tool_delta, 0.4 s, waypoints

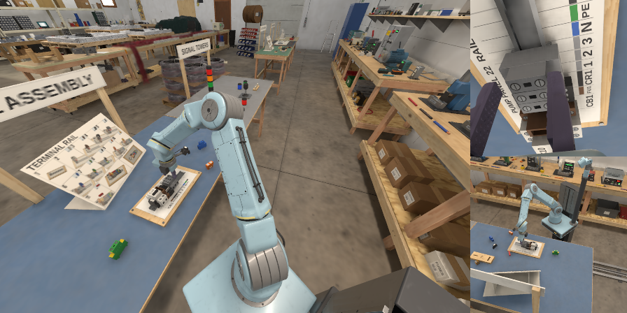R -296 575 494, -1 100 0, 94 1 -34, 44. Base. Camera 1521, 0 67 74, 100 0 0

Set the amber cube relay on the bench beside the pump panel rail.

R572433485525523474491 B500500500
